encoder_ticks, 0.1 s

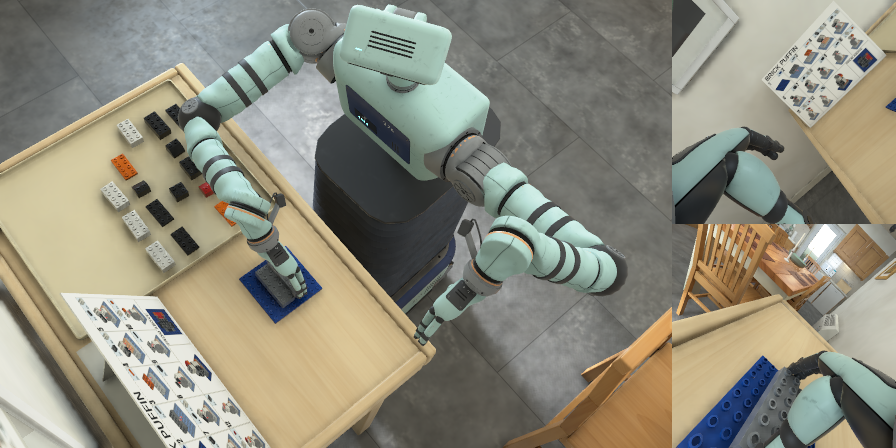R joints 80 29 -54 97 104 -81 15, 461 81 885, -7 1 -100, 8 100 0, 81, tips 13 -14 102, 18 91 103, 3 90 105. L joints 4 100 55 113 138 -117 71, 399 395 1148, 0 0 -100, -100 0 0, 81, tips 13 10 103, 18 -89 104, 3 -90 105. Torso joints 169. Base. Camera 876 514 2324, -36 -28 -89, -72 69 7
2954,2379,1434,3147,3235,1125,2222,81,13,-14,102,18,91,103,3,90,105,2096,3190,2670,3330,3623,715,2857,81,13,10,103,18,-89,104,3,-90,105,169,0,0,2048

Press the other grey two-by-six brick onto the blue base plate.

2950,2377,1432,3146,3229,1128,2219,77,13,0,105,17,79,107,3,83,106,2096,3190,2670,3330,3623,714,2858,81,13,10,103,18,-89,104,3,-90,105,169,0,0,2048
